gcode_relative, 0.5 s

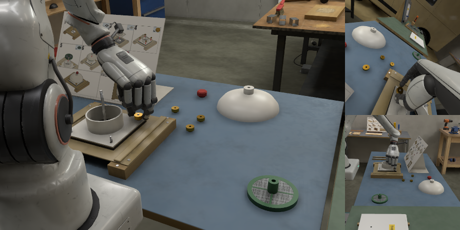R 500 106 69, 0 1 -100, -7 -100 -1, 13, tips 22 42 177, 23 90 178, 9 63 99, -14 58 88, -30 57 80. Base. Camera -228 -405 526, 77 43 -47, 46 -89 -4

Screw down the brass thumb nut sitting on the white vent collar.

G91 G1 X0.0 Y0.0 Z0.0 A0.0 B0.0 C0.0 S0.0
M100 (thumb) -8.7 16.0 -0.9
M100 (index) 9.6 -15.6 -1.9
